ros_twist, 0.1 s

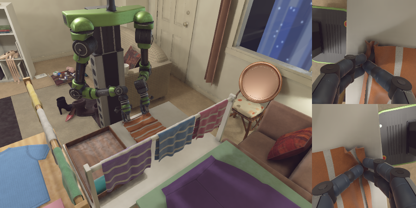R 306 -81 18, -3 0 -100, -100 8 3, 0, tips 0 -10 145, 12 6 147, -12 6 147. L 305 83 19, -3 0 -100, 100 0 -3, 0, tips 0 6 146, 12 -5 148, -12 -5 147. Base. Camera 1304 -609 1004, -63 50 -59, 60 80 5

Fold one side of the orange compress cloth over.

right_twist: {linear: {x: -0.020, y: -0.004, z: 0.031}, angular: {x: 0.00, y: 0.00, z: 0.00}}
right_gripper: {position: 0.001}
right_thumb: {thumb_x: 0.000, thumb_y: 0.000, thumb_z: 0.000}
right_index: {index_x: 0.000, index_y: 0.000, index_z: 0.000}
right_middle: {middle_x: 0.000, middle_y: 0.000, middle_z: 0.000}
left_twist: {linear: {x: -0.021, y: 0.004, z: 0.021}, angular: {x: 0.00, y: 0.00, z: 0.00}}
left_gripper: {position: 0.000}
left_thumb: {thumb_x: 0.000, thumb_y: 0.000, thumb_z: 0.000}
left_index: {index_x: 0.000, index_y: 0.000, index_z: 0.000}
left_middle: {middle_x: 0.000, middle_y: 0.000, middle_z: 0.000}
cmd_vel: {linear: {x: 0.000, y: 0.000}, angular: {z: 0.00}}
